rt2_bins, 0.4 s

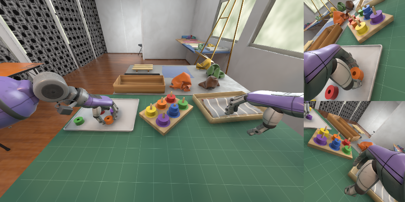R 433 -274 122, 16 7 -98, 92 36 18, 60, tips 15 9 125, 21 84 125, 4 84 125, -13 85 122. L 526 190 30, 0 0 -100, -69 72 0, 29, tips 15 -24 125, 24 -68 125, 7 -68 126, -10 -41 57. Base. Head 0 37. Camera 219 0 361, 80 0 -60, 0 -100 0

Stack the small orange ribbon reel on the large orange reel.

0 128 128 128 128 128 128 96 128 128 128 128 128 128 128 128 128 128 128 128 130 123 168 128 128 128 218 128 128 128 128 128 128 128 128 128 128 127 127 128 128 128 128 128
